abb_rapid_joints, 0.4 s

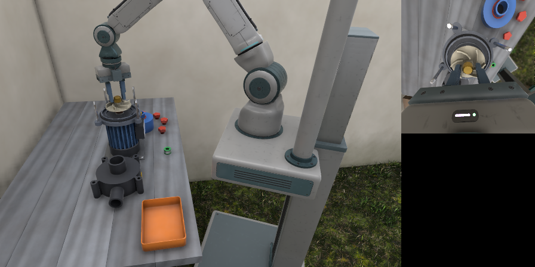R joints 12 33 23 98 -16 52 57, 584 41 1000, 0 0 -100, -63 -77 0, 36. Torso joints 561. Base. Camera 30 814 1401, 24 -82 -52, -96 -29 2
MoveAbsJ [12.4,33.4,23.1,97.6,-15.9,52.4,56.5], vmax, fine, tool0;
g_MoveTo 35.7;
Set_torso [560.8];
Set_base [0.0,0.0,0.0];

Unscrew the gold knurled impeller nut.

MoveAbsJ [1.7,31.8,8.3,97.7,-5.4,51.0,104.9], vmax, fine, tool0;
